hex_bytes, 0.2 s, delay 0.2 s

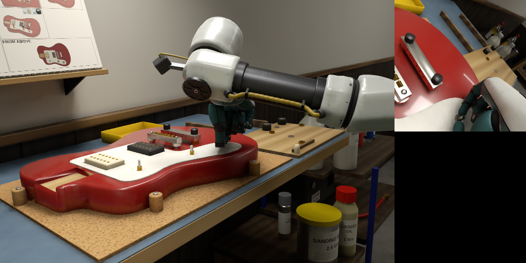R 46 206 702, 0 100 0, 29 0 96, 3, tips 18 34 106, 18 58 109, 6 45 64, -10 43 57, -21 41 52. Base. Camera 258, -1 24 97, 100 4 0

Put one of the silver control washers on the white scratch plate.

7F8806829800800800FFF800800800800800800800800800800800800800800800800800800
